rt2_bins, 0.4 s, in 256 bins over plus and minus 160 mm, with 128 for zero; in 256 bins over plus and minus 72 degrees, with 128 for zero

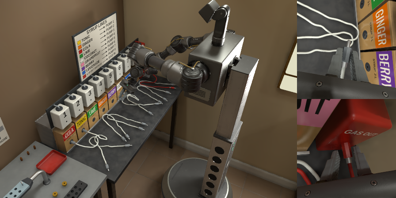R 716 -333 59, 64 -50 -59, 6 -73 68, 29. L 591 156 160, 28 50 -82, 96 -20 20, 17. Camera -325 1288 1295, 41 -67 -62, -84 -53 1

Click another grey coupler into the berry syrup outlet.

0 128 128 128 128 128 128 188 126 105 106 132 139 71 255
